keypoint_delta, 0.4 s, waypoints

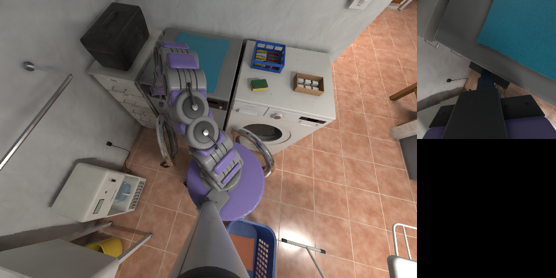R -339 758 629, -42 78 47, 88 24 40, 0. Camera 1557, 0 93 36, 100 0 0

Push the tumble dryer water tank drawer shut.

R492509478501503494501503494
